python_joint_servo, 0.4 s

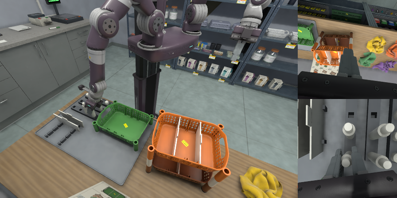R joints 95 39 80 51 -107 19 -24, -42 -547 77, -34 -24 -91, -57 82 0, 22. L joints -20 4 29 100 28 36 -71, 415 -5 428, 13 -34 -93, 93 36 0, 0. Torso joints 921. Base. Camera 567 -671 680, -52 51 -68, 67 74 5
right.servo_j([1.660, 0.680, 1.392, 0.888, -1.868, 0.334, -0.422])
right.gripper.move(0.022)
left.servo_j([-0.342, 0.067, 0.509, 1.752, 0.497, 0.625, -1.243])
left.gripper.move(0.000)
torso.move(0.921)
base.move(0.000, 0.000, 0.000)

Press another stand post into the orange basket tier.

right.servo_j([1.611, 0.378, 1.385, 1.175, -1.791, 0.332, -0.480])
right.gripper.move(0.000)
left.servo_j([-0.340, 0.068, 0.510, 1.752, 0.498, 0.626, -1.246])
